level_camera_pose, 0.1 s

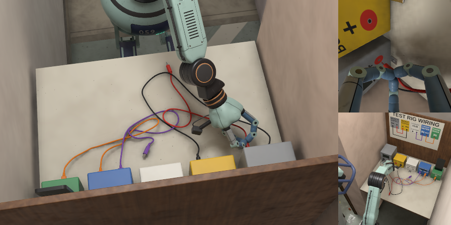R 199 1286 546, 54 68 -50, 29 41 87, 2, tips 0 -7 131, 9 1 132, -10 4 133. Base. Camera 1328, -1 90 45, 100 1 0
R550822387554568450529541587002t500500500i500500500m500500500 B500500500

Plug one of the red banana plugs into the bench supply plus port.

R550822386555569452527539588000t500504496i488497491m513495491
